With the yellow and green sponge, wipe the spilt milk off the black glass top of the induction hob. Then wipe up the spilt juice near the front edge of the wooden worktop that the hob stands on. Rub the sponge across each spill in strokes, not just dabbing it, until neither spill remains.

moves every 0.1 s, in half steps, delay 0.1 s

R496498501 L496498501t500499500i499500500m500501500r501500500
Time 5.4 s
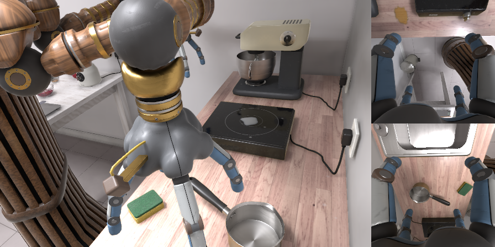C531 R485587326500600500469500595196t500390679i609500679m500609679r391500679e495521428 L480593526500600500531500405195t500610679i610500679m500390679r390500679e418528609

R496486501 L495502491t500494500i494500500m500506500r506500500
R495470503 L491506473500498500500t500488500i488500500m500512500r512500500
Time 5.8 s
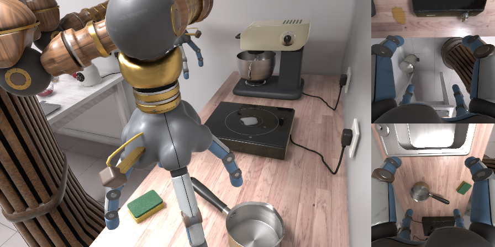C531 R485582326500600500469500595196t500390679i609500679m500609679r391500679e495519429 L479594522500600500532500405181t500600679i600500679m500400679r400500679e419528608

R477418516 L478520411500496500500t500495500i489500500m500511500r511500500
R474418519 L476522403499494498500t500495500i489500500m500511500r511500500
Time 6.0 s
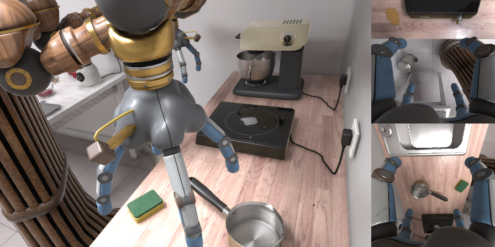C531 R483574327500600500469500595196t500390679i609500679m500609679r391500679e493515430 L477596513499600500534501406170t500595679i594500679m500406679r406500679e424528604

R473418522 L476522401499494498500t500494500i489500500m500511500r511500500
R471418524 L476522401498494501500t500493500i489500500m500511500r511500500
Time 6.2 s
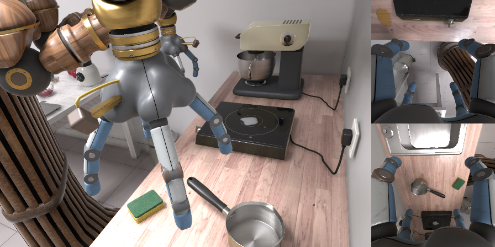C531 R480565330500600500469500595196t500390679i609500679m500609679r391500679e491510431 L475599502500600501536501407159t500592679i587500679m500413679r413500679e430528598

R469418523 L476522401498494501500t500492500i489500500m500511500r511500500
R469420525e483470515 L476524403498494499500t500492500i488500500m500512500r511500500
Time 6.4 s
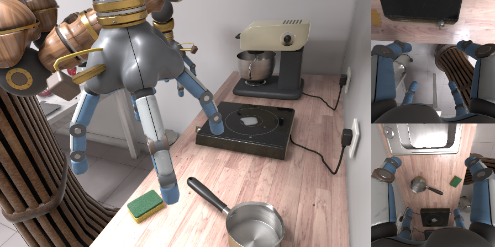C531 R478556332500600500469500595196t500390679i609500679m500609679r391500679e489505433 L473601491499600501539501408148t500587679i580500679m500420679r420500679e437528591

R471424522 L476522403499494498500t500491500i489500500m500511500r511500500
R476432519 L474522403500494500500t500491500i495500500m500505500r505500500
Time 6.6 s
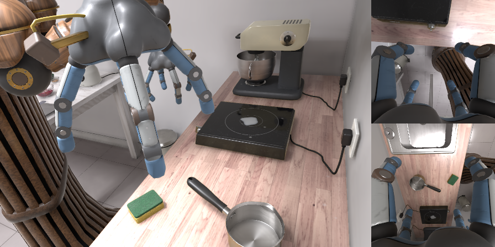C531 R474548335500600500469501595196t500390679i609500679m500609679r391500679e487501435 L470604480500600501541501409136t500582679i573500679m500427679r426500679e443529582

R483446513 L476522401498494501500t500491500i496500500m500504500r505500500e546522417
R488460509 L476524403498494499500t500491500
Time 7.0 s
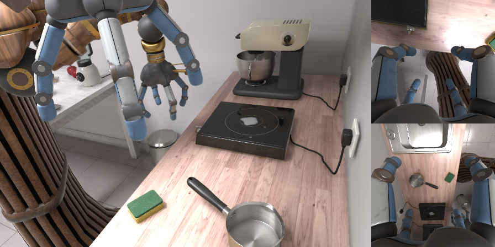C531 R472537337500600500469500595196t500390679i609500679m500609679r391500679e484495436 L466610458500600501545501411120t500571679i568500679m500432679r432500679e453532563

L476524403498494501500t500497500i499500500m500501500r501500500
L476524403498494501500t500492499i493500499m500507499r507500499
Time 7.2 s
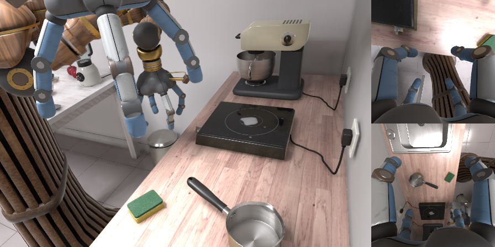C531 R472537337500600500469500595196t500390679i609500679m500609679r391500679e483495436 L463612447500600501547501412111t500569679i561500678m500439678r439500678e457533553

L476524403498494499500t500499500i507500501m500493501r493500501
L475524405499496498500
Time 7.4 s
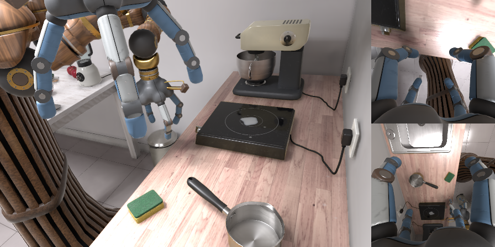C531 R472537337500600500469500595196t500390679i609500679m500609679r391500679e483495436 L461615436499600501549501413107t500566679i561500678m500439678r439500678e460535542

L475526405499496498500
L476526403498494499500
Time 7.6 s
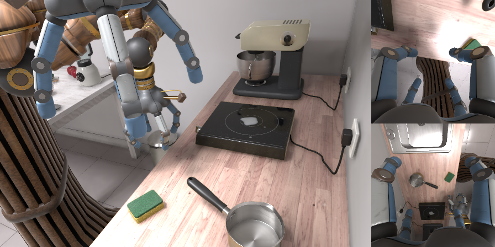C531 R472537337500600500469500595196t500390679i609500679m500609679r391500679e483495436 L459618425499600501551501414112t500567679i565500679m500435679r434500679e462536531

L477526405498494499500
L477528405498494499500
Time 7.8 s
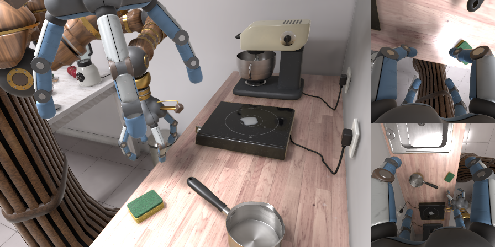C531 R472537337500600500469500595196t500390679i609500679m500609679r391500679e483495436 L457621417499600501553501415113t500567679i566500679m500434679r433500679e462538520

L477528405498494499500
L478528409498494499500e486532410
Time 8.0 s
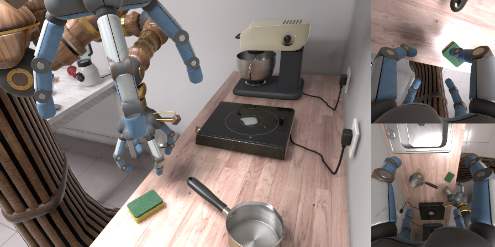C531 R472537337500600500469500595196t500390679i609500679m500609679r391500679e483495436 L454625404499600501555501417114t500567679i567500679m500433679r433500679e461541509

L479528421498494499500
L483526436
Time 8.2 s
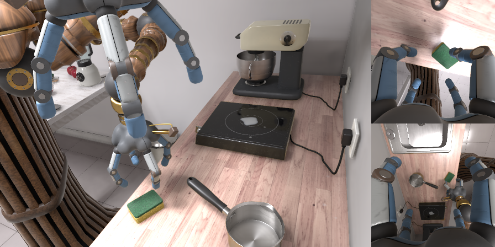C531 R472537337500600500469500595196t500390679i609500679m500609679r391500679e483495436 L452628394499600501557501418114t500567679i567500679m500433679r433500679e460544499

L488522454498498499500
L491518473
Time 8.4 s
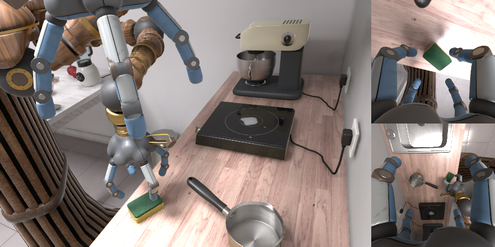C531 R472537337500600500469500595196t500390679i609500679m500609679r391500679e483495436 L451631387499600501558501419114t500567679i567500679m500433679r433500679e458546491

L495512489
hold
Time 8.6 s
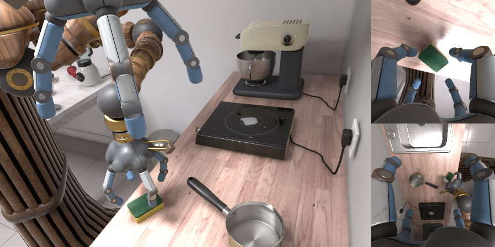C531 R472537337500600500469500595196t500390679i609500679m500609679r391500679e483495436 L450633385499600501558501419114t500567679i567500679m500433679r433500679e457548488

L498498501
hold
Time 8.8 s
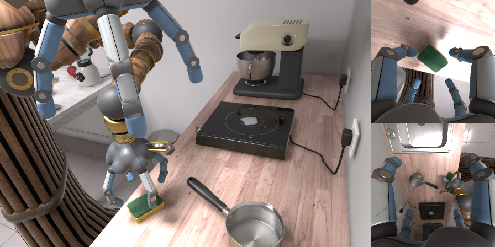C531 R472537337500600500469500595196t500390679i609500679m500609679r391500679e483495436 L450633384500600500558500419114t500567679i567500679m500433679r433500679e457548487

hold
hold
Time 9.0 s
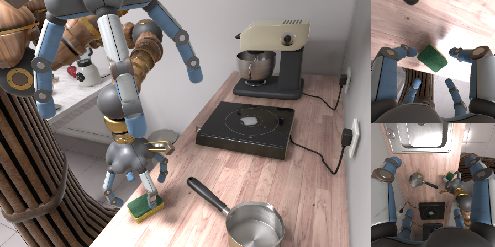C531 R472537337500600500469500595196t500390679i609500679m500609679r391500679e483495436 L450633384500600500558500419114t500567679i567500679m500433679r433500679e457548487

hold
R493496504 L496496501
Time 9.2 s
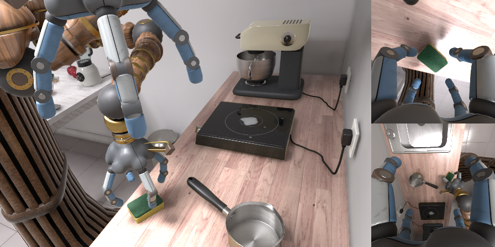C531 R472537337500600500469500595196t500390679i609500679m500609679r391500679e483495436 L450633384500600500558500419114t500567679i567500679m500433679r433500679e457548487

hold
hold
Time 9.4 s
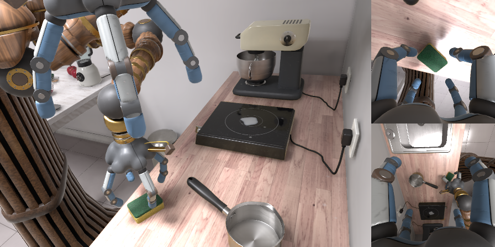C531 R471537337500600500469500595196t500390679i609500679m500609679r391500679e483494436 L450633384500600500558500419114t500567679i567500679m500433679r433500679e457548487

R496496501 L497498503
hold
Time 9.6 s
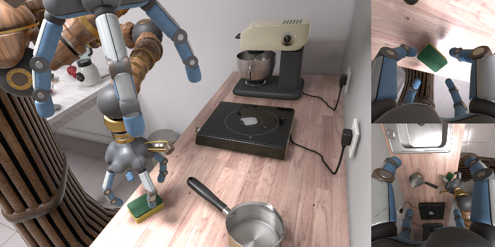C531 R471537337500600500469500595196t500390679i609500679m500609679r391500679e483494437 L450633384500600500558500419114t500567679i567500679m500433679r433500679e457548487

L497502503
L497514503
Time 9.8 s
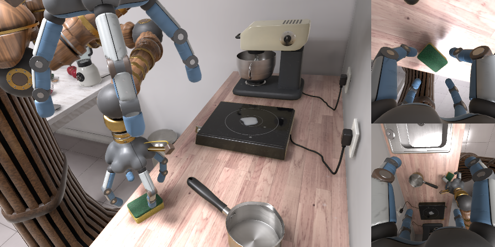C531 R471536337500600500469500595196t500390679i609500679m500609679r391500679e483494436 L450633384500600500558500419114t500567679i567500679m500433679r433500679e457548487

L495530503
L495542503
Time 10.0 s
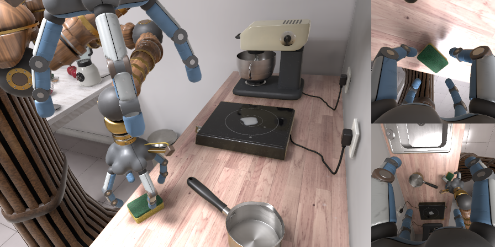C531 R471536337500600500469500595196t500390679i609500679m500609679r391500679e483494436 L450635385500600500558500419114t500567679i567500679m500433679r433500679e457549487

L495548503
L495546503
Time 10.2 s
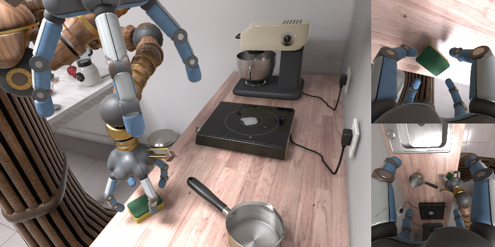C531 R471536337500600500469500595196t500390679i609500679m500609679r391500679e483494436 L449641385500600500558500419114t500567679i567500679m500433679r433500679e457551487

L497536503
L497526503
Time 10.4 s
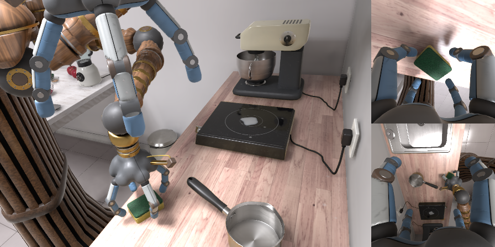C531 R471536337500600500469500595196t500390679i609500679m500609679r391500679e483494436 L449645385500600500558500419114t500567679i567500679m500433679r433500679e456554487

L497516503
L496506501
